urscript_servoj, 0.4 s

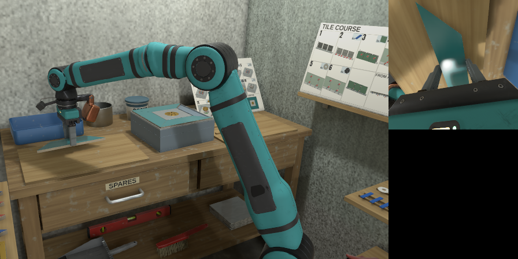R joints -33 22 83 0 75 119, 744 436 51, 0 0 -100, 100 6 0, 59. Camera -466 682 517, 79 -51 -34, -53 -85 3
servoj([-0.5682, 0.3834, 1.4436, -0.0032, 1.3093, 2.0813])
rq_move(118)

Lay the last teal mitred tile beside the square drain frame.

servoj([-0.5139, 0.3198, 1.4145, -0.0036, 1.4037, 1.8637])
rq_move(144)
